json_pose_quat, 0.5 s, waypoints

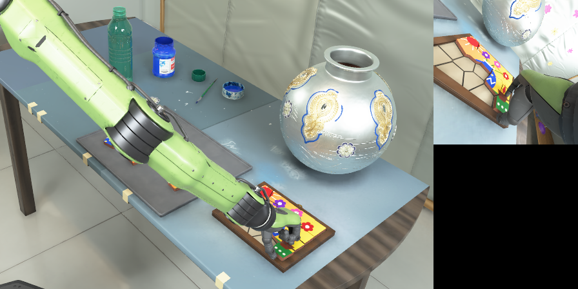R 209 -723 36, 0 -24 -97, 86 -49 12, 28, tips 14 17 124, 15 77 126, 7 44 66, -10 42 58. Base. Camera -687 -799 932, 78 22 -58, 33 -94 8
{"arm": {"position": [0.209, -0.723, 0.036], "rotation": [0.106, 0.862, 0.492, -0.062], "gripper": 0.028, "thumb": [0.014, 0.017, 0.124], "index": [0.015, 0.077, 0.126], "middle": [0.007, 0.044, 0.066], "ring": [-0.010, 0.042, 0.058]}, "base": [0.000, 0.000, 0.000]}

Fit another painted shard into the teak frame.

{"arm": {"position": [0.204, -0.720, 0.045], "rotation": [0.091, 0.864, 0.491, -0.066], "thumb": [0.015, 0.017, 0.124], "index": [0.015, 0.076, 0.126], "middle": [0.006, 0.044, 0.073], "ring": [-0.010, 0.040, 0.066]}}
